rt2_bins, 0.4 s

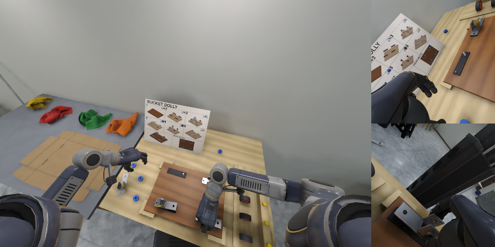R 156 -84 72, -7 18 -98, -97 21 10, 23, tips 15 28 124, 24 67 124, 6 66 124, -10 43 56, -22 42 51. L 360 239 152, 0 0 -100, -64 76 0, 51, tips 15 -14 124, 24 -80 126, 7 -80 125, -10 -40 66, -21 -39 59. Base. Head 0 49. Camera 110 1 758, 66 0 -75, 0 -100 0

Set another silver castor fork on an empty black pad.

0 127 128 126 130 130 127 232 128 128 128 128 128 128 128 128 128 128 128 128 128 128 128 128 128 128 128 128 128 119 128 128 128 128 128 128 128 128 128 128 128 128 128 128 128 128 128 128 128 128
